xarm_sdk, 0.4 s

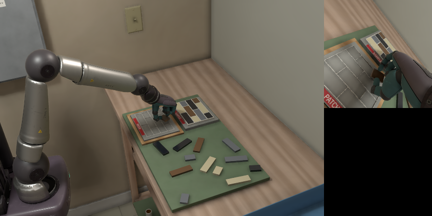R 552 211 59, 0 -2 -100, 89 45 -1, 11, tips 17 29 107, 17 64 108, 6 45 63, -10 43 56, -22 42 51. Base. Camera 344 -1052 969, 13 82 -56, 98 -20 -7
arm.set_servo_cartesian([552.1, 211.1, 59.4, -179.3, 0.8, 116.7])
arm.set_gripper_position(98)
arm.move_thumb(17.4, 28.6, 106.9)
arm.move_index(17.5, 64.0, 108.4)
arm.move_middle(6.3, 45.3, 62.5)
arm.move_ring(-10.4, 43.0, 55.6)
arm.move_little(-21.9, 41.7, 50.6)
base.move(0.0, 0.0, 0.0)

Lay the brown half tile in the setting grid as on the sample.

arm.set_servo_cartesian([544.6, 298.8, 50.6, -179.5, 1.1, 101.5])
arm.set_gripper_position(0)
arm.move_thumb(17.4, 34.4, 104.4)
arm.move_index(18.6, 57.1, 105.6)
arm.move_middle(6.3, 44.5, 63.1)
arm.move_ring(-10.6, 43.3, 55.4)
arm.move_little(-21.5, 41.7, 50.6)
base.move(-0.1, 0.1, 0.0)
